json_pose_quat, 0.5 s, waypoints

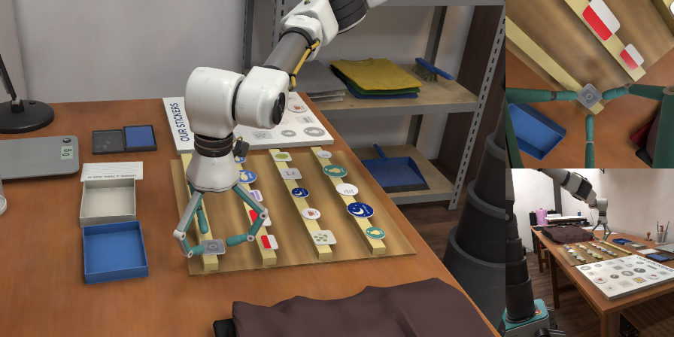R 647 73 15, 0 0 -100, -20 98 0, 47, tips 0 -30 167, 26 16 168, -26 15 168. Base. Camera 820 834 636, -26 -83 -50, -96 27 6
{"arm": {"position": [0.647, 0.073, 0.015], "rotation": [0.001, 0.103, -0.995, -0.001], "gripper": 0.047, "thumb": [0.000, -0.030, 0.167], "index": [0.026, 0.016, 0.168], "middle": [-0.026, 0.015, 0.168]}, "base": [0.000, 0.000, 0.000]}

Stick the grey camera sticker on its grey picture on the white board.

{"arm": {"position": [0.647, 0.073, 0.001]}}
